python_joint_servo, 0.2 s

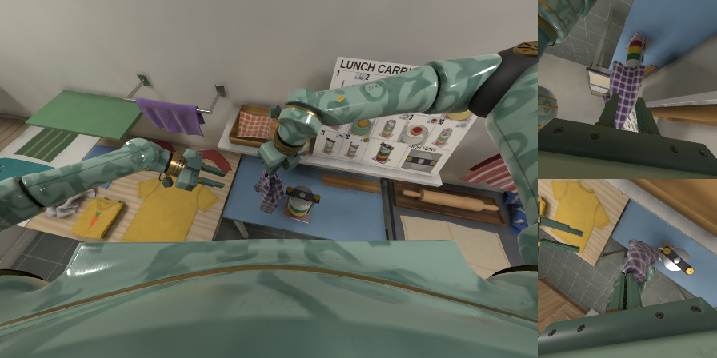R joints 88 24 -105 115 -121 72 39, 343 -11 477, 3 26 -97, 55 -81 -20, 2. L joints 40 59 -70 105 123 -51 -59, 352 151 407, 0 -78 -62, 100 0 0, 30. Torso joints 668. Base. Camera 77 0 908, 48 0 -88, -1 -100 0
right.servo_j([1.532, 0.423, -1.835, 2.003, -2.120, 1.262, 0.687])
right.gripper.move(0.002)
left.servo_j([0.692, 1.025, -1.224, 1.840, 2.147, -0.887, -1.021])
left.gripper.move(0.030)
torso.move(0.668)
base.move(0.000, 0.000, 0.000)

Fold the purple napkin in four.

right.servo_j([1.524, 0.436, -1.807, 2.008, -2.117, 1.298, 0.806])
right.gripper.move(0.000)
left.servo_j([0.580, 1.032, -1.149, 1.808, 2.275, -0.825, -1.199])
